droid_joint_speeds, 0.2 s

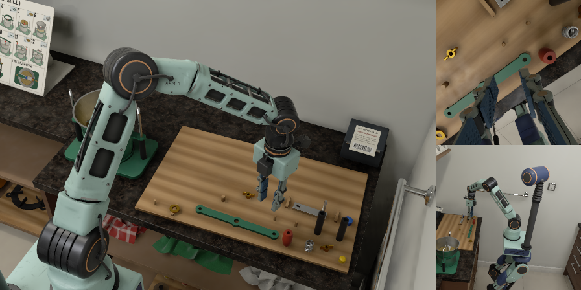R joints 1 36 -48 99 30 60 -38, 428 -294 956, -1 0 -100, -37 -93 0, 34. Torso joints 337. Base. Camera -432 -477 2013, 66 25 -71, 38 -92 2

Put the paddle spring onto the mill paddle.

[0.63, 0.37, 0.15, -0.39, 0.17, 0.05, -0.22, 0.76, 0.000, 0.000, 0.000, 0.00]
